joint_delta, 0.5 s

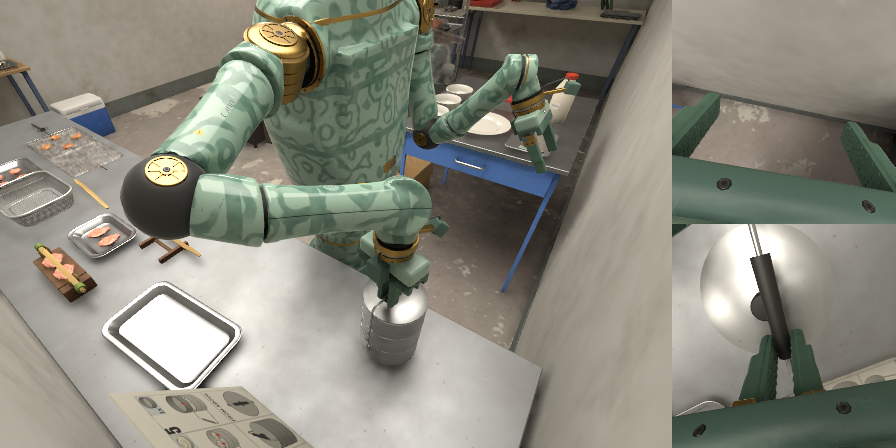R joints 70 72 -90 128 -136 92 -46, 322 -308 195, -1 1 -100, 97 -24 -1, 14. L joints 16 2 -7 130 52 -139 60, 449 214 269, 57 1 -82, 0 -100 -1, 110. Torso joints 446. Base. Camera 481 -663 699, -46 60 -66, 81 59 -2

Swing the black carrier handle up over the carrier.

R500499500499501500499512 B500500500
